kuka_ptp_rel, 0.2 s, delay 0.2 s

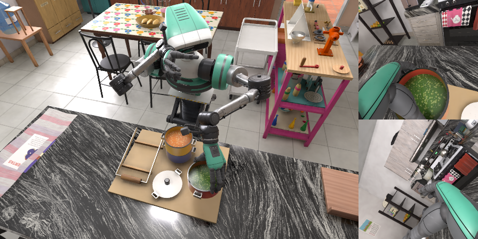R joints 97 14 -45 118 28 -72 144, 439 128 478, 25 96 12, 97 -25 2, 96, tips 15 -12 123, 21 106 124, 4 106 125, -13 107 122, -28 104 102. L joints -52 137 71 78 -106 74 -93, 686 283 172, 21 -18 -96, -70 -72 -2, 96, tips 16 25 117, 22 -115 119, 4 -115 122, -13 -111 120, -27 -103 103. Torso joints 202. Base. Camera 1111 368 922, -64 -27 -72, -36 93 -3

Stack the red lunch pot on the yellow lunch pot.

R: PTP_REL {A1 -0.33, A2 0.16, A3 -0.10, A4 0.20, A5 -0.14, A6 0.12, A7 0.08}
L: PTP_REL {A1 -0.86, A2 -2.37, A3 3.57, A4 2.32, A5 2.23, A6 -0.80, A7 -7.88}
L: SET_index({index_x -1.1, index_y -1.2, index_z 0.0})
SET_torso({t1 1.4})
